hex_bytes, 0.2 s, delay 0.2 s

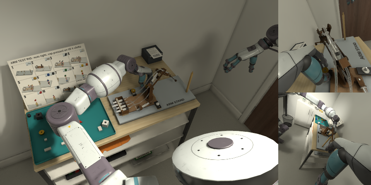R 605 792 903, -1 100 0, -100 -1 -1, 119, tips 21 -14 152, 30 130 154, 6 130 155. L 79 953 915, 14 98 -13, -65 -1 -76, 23, tips 25 -33 153, 34 -76 153, 8 -76 152. Base. Camera 1015, 3 75 67, 100 -4 0

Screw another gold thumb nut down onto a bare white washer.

8008008008008008000008008008008008008008008008007FA8077F586F7F75B1C937CF8168098007D780D80D7CE819800800800
